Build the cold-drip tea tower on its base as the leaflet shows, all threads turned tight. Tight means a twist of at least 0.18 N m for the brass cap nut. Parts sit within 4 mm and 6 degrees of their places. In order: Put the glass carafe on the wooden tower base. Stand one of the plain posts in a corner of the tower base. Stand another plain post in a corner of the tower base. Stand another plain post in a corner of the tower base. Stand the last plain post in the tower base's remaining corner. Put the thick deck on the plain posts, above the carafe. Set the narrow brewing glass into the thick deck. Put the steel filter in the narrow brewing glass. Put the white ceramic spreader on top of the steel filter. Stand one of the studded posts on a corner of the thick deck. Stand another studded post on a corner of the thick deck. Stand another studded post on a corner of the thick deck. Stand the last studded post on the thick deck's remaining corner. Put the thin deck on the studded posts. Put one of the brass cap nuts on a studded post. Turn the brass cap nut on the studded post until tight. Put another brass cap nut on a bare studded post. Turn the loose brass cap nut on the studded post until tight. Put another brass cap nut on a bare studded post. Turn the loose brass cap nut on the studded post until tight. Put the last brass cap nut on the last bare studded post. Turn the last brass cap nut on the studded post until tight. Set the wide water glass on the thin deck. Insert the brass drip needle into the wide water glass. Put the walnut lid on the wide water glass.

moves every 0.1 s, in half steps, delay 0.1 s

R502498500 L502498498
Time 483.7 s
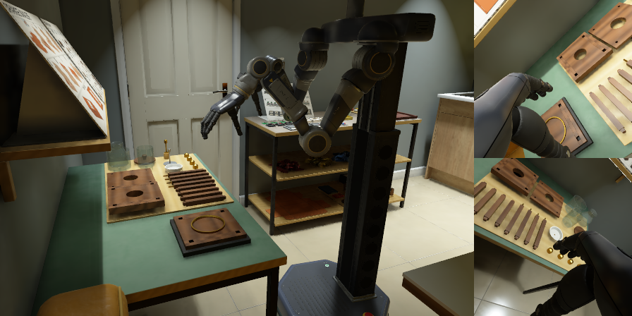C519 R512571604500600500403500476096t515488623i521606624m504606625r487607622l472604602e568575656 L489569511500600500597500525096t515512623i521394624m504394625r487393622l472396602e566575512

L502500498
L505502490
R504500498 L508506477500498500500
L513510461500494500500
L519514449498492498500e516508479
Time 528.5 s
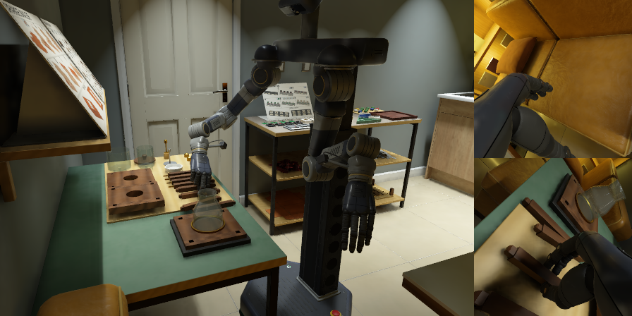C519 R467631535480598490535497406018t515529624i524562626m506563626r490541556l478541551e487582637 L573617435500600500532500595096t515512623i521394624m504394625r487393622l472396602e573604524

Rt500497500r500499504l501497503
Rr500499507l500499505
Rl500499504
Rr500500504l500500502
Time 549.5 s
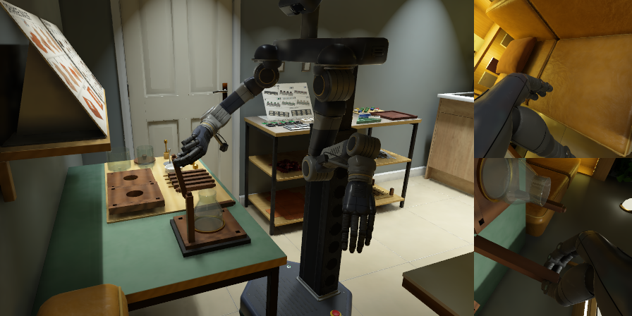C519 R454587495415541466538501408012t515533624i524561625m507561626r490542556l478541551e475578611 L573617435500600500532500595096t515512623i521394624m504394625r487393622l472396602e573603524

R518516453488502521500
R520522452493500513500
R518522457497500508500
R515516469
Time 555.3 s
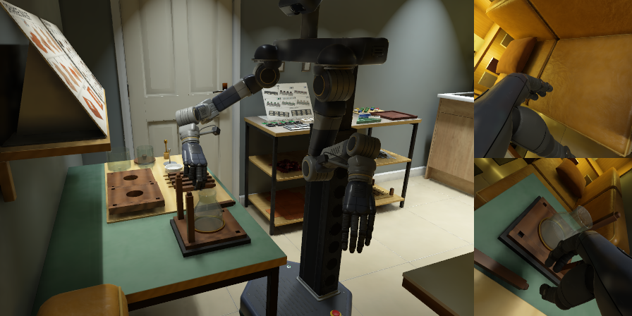C519 R467613505492600496542500409025t515527625i524567625m506567625r490541566l479539559e467569605 L573617435500600500532500595096t515512623i521394624m504394625r487393622l472396602e573603524

R504536502515500469500
R504546502512500473500e505504466
R502546502508500483500
R502538504505500492500
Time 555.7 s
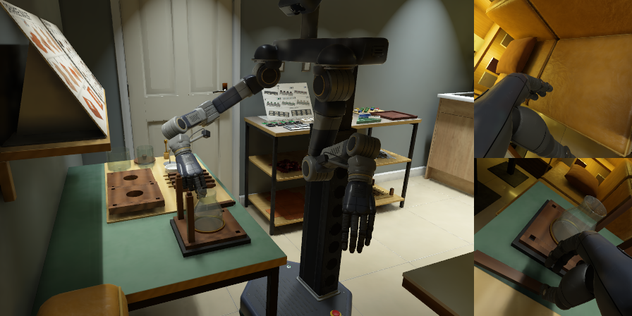C519 R469621506515599507542500409025t515527625i524567625m506567625r490541566l479539559e468570598 L573617435500600500532500595096t515512623i521394624m504394625r487393622l472396602e573604524

R502522504
hold
hold
hold
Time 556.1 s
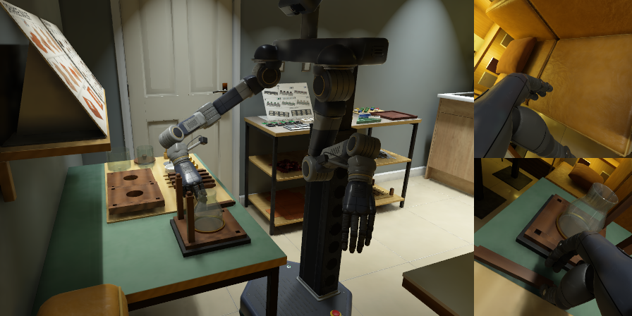C519 R469626506519598509542500409025t515527625i524567625m506567625r490541566l479539559e470571597 L573617435500600500532500595096t515512623i521394624m504394625r487393622l472396602e573604524

R500510500
R502522500
R502524500
R500520502
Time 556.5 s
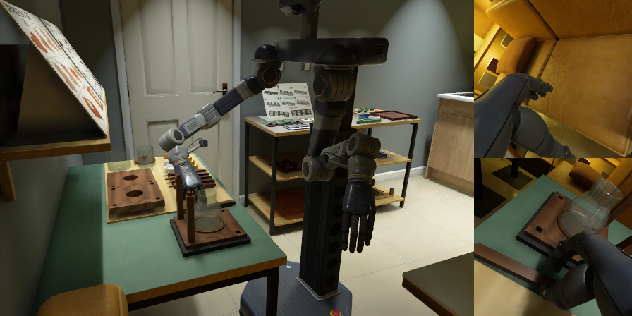C519 R469629506519598509542500409025t515527625i524567625m506567625r490541566l479539559e470572596 L573617434500600500532500595096t515512623i521394624m504394625r487393622l472396602e573604524

R502520502
R502518500
R502510500
hold
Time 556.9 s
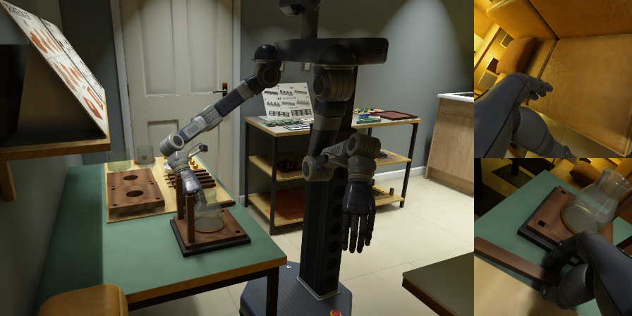C519 R469634505519598509542500409024t515528624i524567625m506567625r490541566l479539559e472574595 L573617434500600500532500595096t515512623i521394624m504394625r487393622l472396602e573604524

hold
Rt500503500i500496500m500496500
Rt500504500i500495500
Rt500504500i500495500m500495500
Rt500504500i500495500m500495500
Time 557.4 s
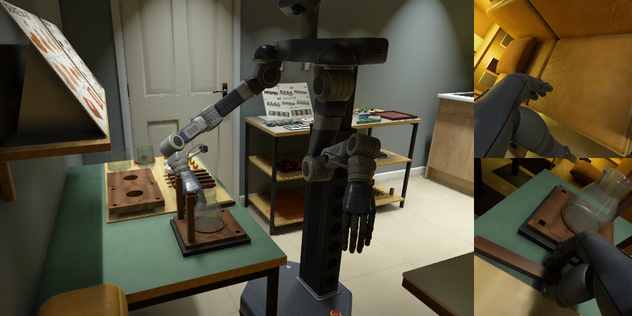C519 R469634506519598509542500409017t515531624i524562625m506563625r490541566l479539559e472574595 L573617434500600500532500595096t515512623i521394624m504394625r487393622l472396602e573604524

Rt499500500i500495500m500495500
Rt500505498i499498499m500499499
Rt501514496i499495498m500496498r500500498l500500498
Rt502522492i498493497m500493496r500500497
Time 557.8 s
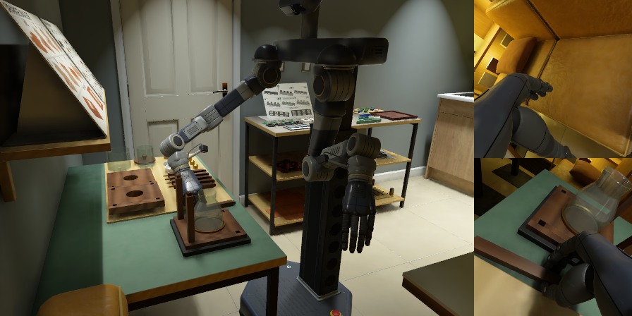C519 R469634506519598509542500409015t515531624i524561625m506561625r490541566l479539559e472574595 L573617434500600500532500595096t515512623i521394624m504394625r487393622l472396602e573604524

Rt502521493i499491497m500491496r500500497l501500497
Rt502521493i498489497m499490496r500500497
Rt502520493i499489496r500500497l501501498
Rr500500497l500500498
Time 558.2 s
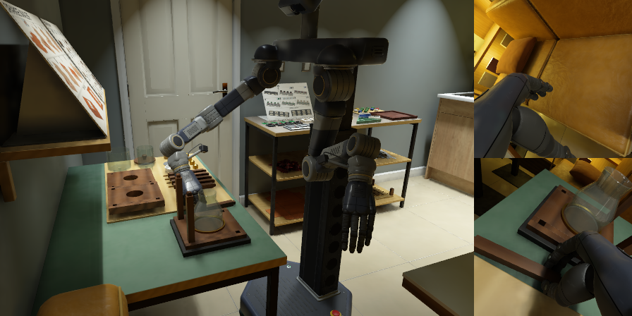C519 R469634506519598509542500409012t515533624i523561626m506561625r490541562l479540556e472574595 L573617434500600500532500595096t515512623i521394624m504394625r487393622l472396602e573604524

Rr500500497l500500498
R500494502
R500478502r500501497l500501498
R502456502
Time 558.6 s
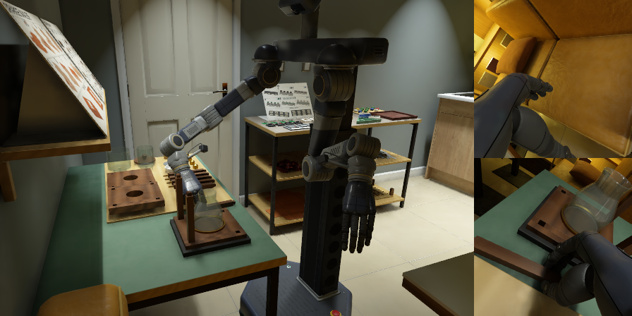C519 R469633506519598509542500409012t515533624i524561625m506561625r490540559l479540554e472574595 L573617434500600500532500595096t515512623i521394624m504394625r487393622l472396602e573604524

R506438503497500506500e482478519
R510430503495500512500r500501499l500501499e480476526
R516434505490500521500
R522442506487500529500
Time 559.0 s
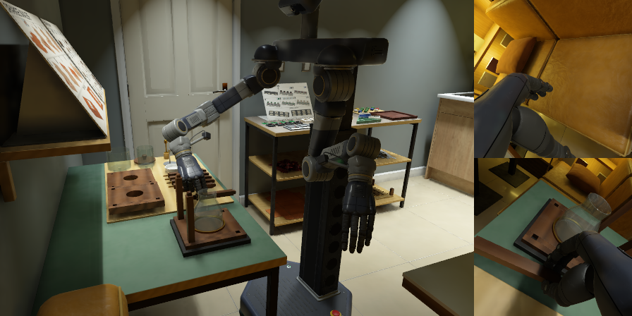C519 R470618506509599504542500409012t515533624i524561625m506561625r490542557l478541552e468569601 L573617434500600500532500595096t515512623i521394624m504394625r487393622l472396602e573604524

R526450504485502533500m500490495r499501499
R526458504485502533500
R524462504485500533500
R524464504485500533500
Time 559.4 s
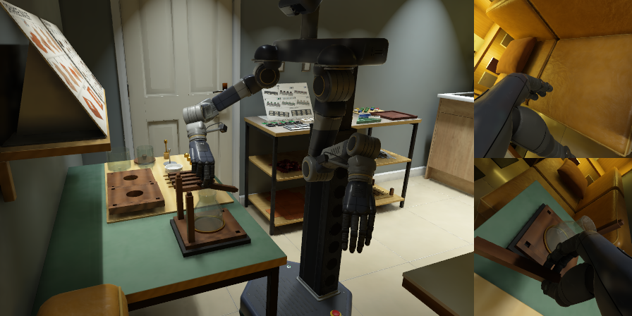C519 R474609506487599495541501409012t515533624i524560625m506561625r490543556l478542551e467568607 L573617435500600500532500595096t515512623i521394624m504394625r487393622l472396602e573604524

R524466504487502535500e497492514
R524466504487502535500e497492510
R524468504485500533500e501502506
R524470504485500533500e506510503
